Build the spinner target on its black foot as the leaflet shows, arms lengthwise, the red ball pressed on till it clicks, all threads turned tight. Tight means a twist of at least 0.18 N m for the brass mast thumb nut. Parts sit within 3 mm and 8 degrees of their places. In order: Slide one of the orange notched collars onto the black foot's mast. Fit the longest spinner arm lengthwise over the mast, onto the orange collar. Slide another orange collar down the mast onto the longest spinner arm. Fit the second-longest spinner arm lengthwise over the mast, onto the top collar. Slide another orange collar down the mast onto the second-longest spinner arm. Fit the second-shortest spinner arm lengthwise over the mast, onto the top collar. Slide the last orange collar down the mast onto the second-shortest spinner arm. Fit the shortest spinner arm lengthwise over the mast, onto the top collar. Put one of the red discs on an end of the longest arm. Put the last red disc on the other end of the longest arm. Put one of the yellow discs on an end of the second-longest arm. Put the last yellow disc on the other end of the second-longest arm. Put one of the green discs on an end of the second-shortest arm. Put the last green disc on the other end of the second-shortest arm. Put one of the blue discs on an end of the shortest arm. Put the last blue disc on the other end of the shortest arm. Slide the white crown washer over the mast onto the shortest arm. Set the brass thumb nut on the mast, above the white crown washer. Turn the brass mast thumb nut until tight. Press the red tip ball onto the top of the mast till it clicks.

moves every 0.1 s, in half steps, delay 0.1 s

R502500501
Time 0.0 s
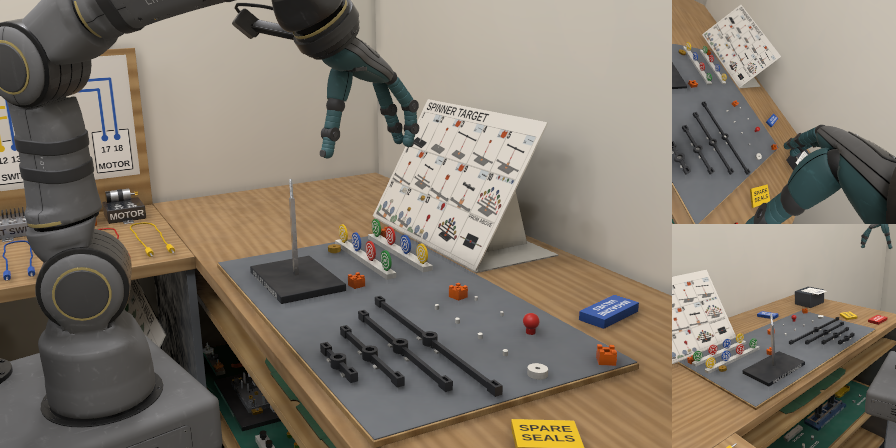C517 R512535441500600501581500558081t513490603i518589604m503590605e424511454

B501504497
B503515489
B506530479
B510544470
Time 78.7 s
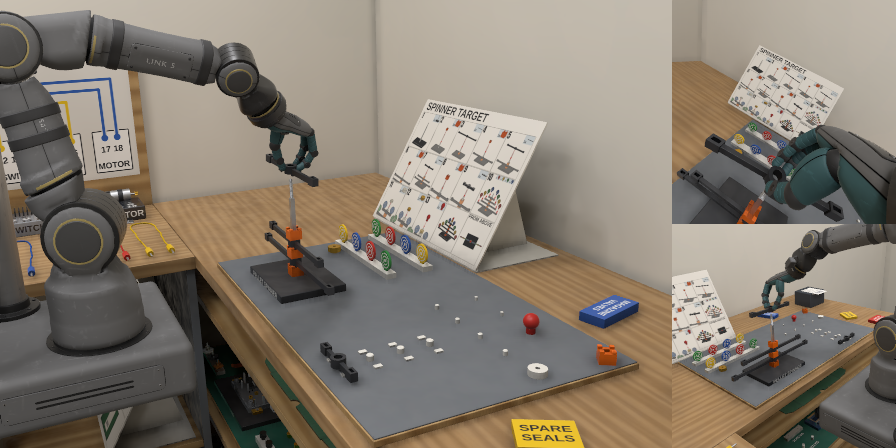C517 R483565557485593533592500539014t512525604i520552605m505553605e396510498

hold
R500502500496506498500
R500504502492512495500
R498506502489516493500e476506522
R498508502489516493500
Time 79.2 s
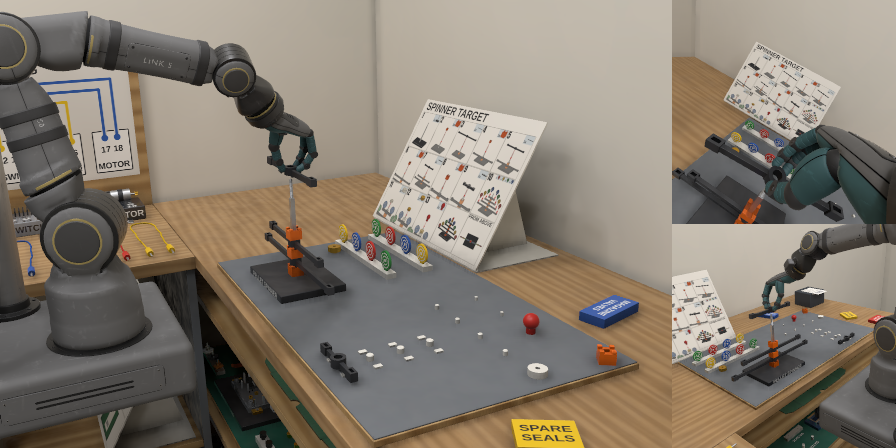C517 R483566557489594531594500535014t512525604i520552605m505553605e395510499

R500510500490512495500
R500514500
R502518498
R502524500
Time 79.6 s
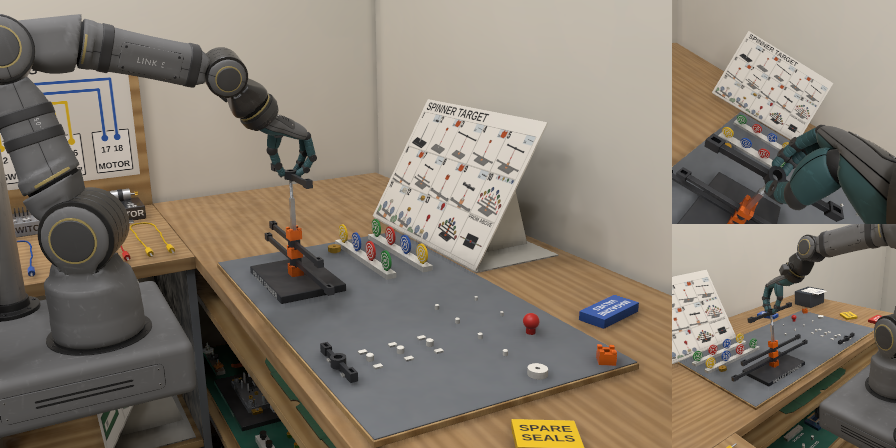C517 R483568557493596527596499529014t512525604i520552605m505553605e392511502

R502530500
R502532500
R502528498
R502524498
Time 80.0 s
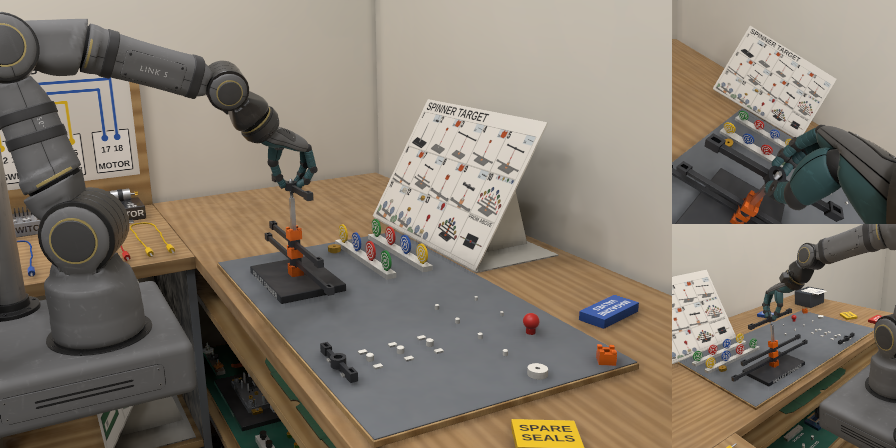C517 R483573558493596527596499529014t512525604i520552605m505553605e393511502

R502520498
R500520500
R500528500
R502540500
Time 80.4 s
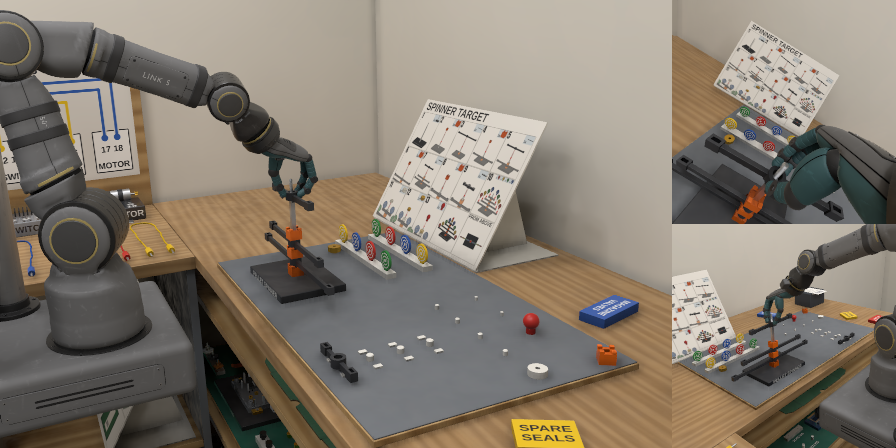C517 R483577557493596527596499529014t512525604i520552605m505553605e395510502

R502552500
R502556498
R502546498
R502532498
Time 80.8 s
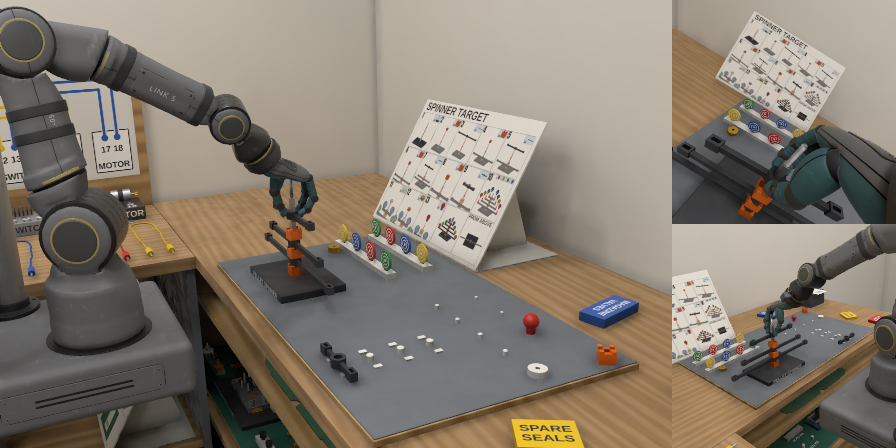C517 R483587557493596526596499529014t512525604i520552605m505553605e399509501

hold
R500506500
hold
hold
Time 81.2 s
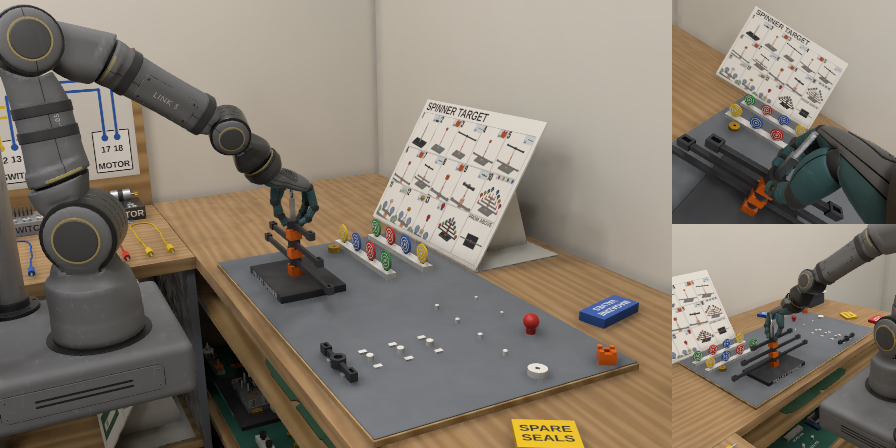C517 R483590557493596527596499529014t512525604i520552605m505553605e401509501

hold
Rt501508498i499495499m500496499
Rt499500500i500499500m500499500
Rt500499500i500501500m500501500
Rt500499500i500502500m500502500
Rt501498500i500502500m500502500
Rt500498500i500503500m500503500
